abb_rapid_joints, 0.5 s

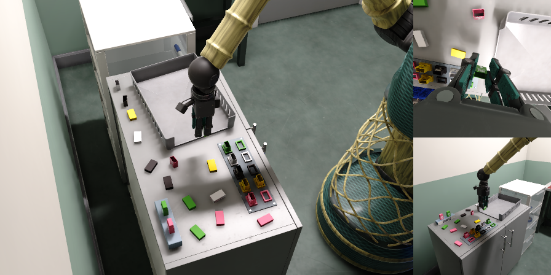R joints 143 18 -1 97 -20 -46 28, 771 -390 117, 2 -1 -100, -44 -90 0, 25. Torso joints 533. Base. Camera 1398 350 1264, -41 -47 -78, -77 64 2
MoveAbsJ [143.1,18.4,-1.0,96.7,-20.2,-45.6,28.0], vmax, fine, tool0;
g_MoveTo 25.0;
Set_torso [533.4];
Set_base [0.0,0.0,0.0];

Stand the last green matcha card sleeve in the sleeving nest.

MoveAbsJ [146.0,15.6,-0.6,112.2,-22.4,-34.4,30.4], vmax, fine, tool0;
g_MoveTo 23.2;
